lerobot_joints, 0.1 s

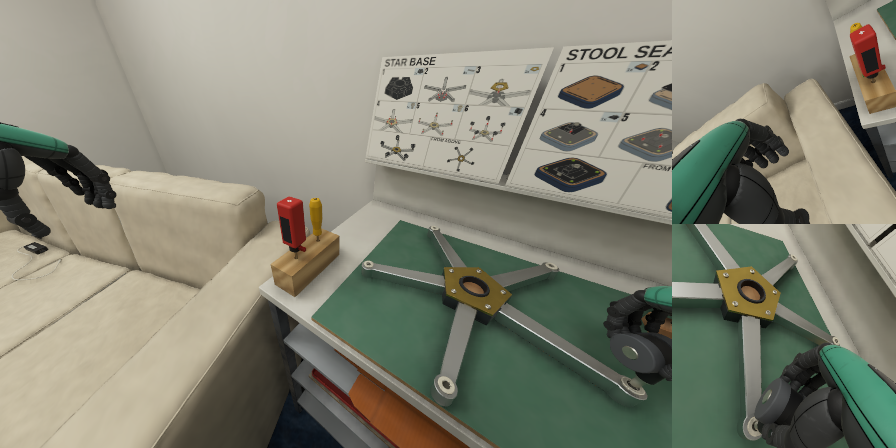R joints 108 119 -89 128 89 -65 6, 367 -444 109, -10 0 -100, 99 7 -10, 41, tips 16 18 124, 20 75 125, 4 73 125, -12 74 122, -28 71 109. L joints 134 88 -88 113 96 -85 15, 461 364 283, -1 0 -100, -98 20 1, 62, tips 15 -8 124, 21 -85 126, 4 -85 125, -12 -86 122, -27 -88 109. Torso joints 174. Base. Head 0 20. Camera 191 0 437, 84 0 -54, 0 -100 0
{"right_j1.pos": 108.1, "right_j2.pos": 119.0, "right_j3.pos": -88.6, "right_j4.pos": 128.3, "right_j5.pos": 89.2, "right_j6.pos": -65.3, "right_j7.pos": 5.9, "right_grip.pos": 43, "right_thumb_x.pos": 15.7, "right_thumb_y.pos": 18.1, "right_thumb_z.pos": 124.3, "right_index_x.pos": 20.2, "right_index_y.pos": 74.8, "right_index_z.pos": 125.3, "right_middle_x.pos": 3.7, "right_middle_y.pos": 73.5, "right_middle_z.pos": 125.0, "right_ring_x.pos": -12.3, "right_ring_y.pos": 74.2, "right_ring_z.pos": 121.8, "right_little_x.pos": -27.8, "right_little_y.pos": 71.0, "right_little_z.pos": 109.3, "left_j1.pos": 134.1, "left_j2.pos": 87.8, "left_j3.pos": -87.9, "left_j4.pos": 112.6, "left_j5.pos": 95.5, "left_j6.pos": -85.0, "left_j7.pos": 15.3, "left_grip.pos": 64, "left_thumb_x.pos": 15.1, "left_thumb_y.pos": -8.2, "left_thumb_z.pos": 124.4, "left_index_x.pos": 21.1, "left_index_y.pos": -85.3, "left_index_z.pos": 125.5, "left_middle_x.pos": 3.9, "left_middle_y.pos": -84.9, "left_middle_z.pos": 125.3, "left_ring_x.pos": -12.0, "left_ring_y.pos": -85.5, "left_ring_z.pos": 121.7, "left_little_x.pos": -27.5, "left_little_y.pos": -87.9, "left_little_z.pos": 109.1, "t1.pos": 173.6, "forward.pos": 0.0, "left.pos": 0.0, "turn_left.pos": 0.0, "pan.pos": 0.1, "tilt.pos": 20.2}

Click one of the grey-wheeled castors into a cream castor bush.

{"right_j1.pos": 107.6, "right_j2.pos": 119.1, "right_j3.pos": -89.5, "right_j4.pos": 128.3, "right_j5.pos": 88.7, "right_j6.pos": -64.1, "right_j7.pos": 5.9, "right_grip.pos": 27, "right_thumb_x.pos": 16.8, "right_thumb_y.pos": 63.2, "right_thumb_z.pos": 106.3, "right_index_x.pos": 19.9, "right_index_y.pos": 48.9, "right_index_z.pos": 118.2, "right_middle_x.pos": 4.1, "right_middle_y.pos": 60.4, "right_middle_z.pos": 121.0, "right_ring_x.pos": -11.6, "right_ring_y.pos": 67.9, "right_ring_z.pos": 120.7, "right_little_x.pos": -27.7, "right_little_y.pos": 70.9, "right_little_z.pos": 109.3, "left_j1.pos": 134.0, "left_j2.pos": 87.8, "left_j3.pos": -87.9, "left_j4.pos": 112.6, "left_j5.pos": 95.5, "left_j6.pos": -85.0, "left_j7.pos": 15.3, "left_grip.pos": 64, "left_thumb_x.pos": 14.6, "left_thumb_y.pos": -7.7, "left_thumb_z.pos": 124.4, "left_index_x.pos": 21.1, "left_index_y.pos": -85.0, "left_index_z.pos": 125.6, "left_middle_x.pos": 3.9, "left_middle_y.pos": -84.8, "left_middle_z.pos": 125.3, "left_ring_x.pos": -12.0, "left_ring_y.pos": -85.7, "left_ring_z.pos": 121.7, "left_little_x.pos": -27.4, "left_little_y.pos": -87.2, "left_little_z.pos": 109.2, "t1.pos": 173.7, "forward.pos": 0.0, "left.pos": 0.1, "turn_left.pos": 0.0, "pan.pos": 0.1, "tilt.pos": 20.2}
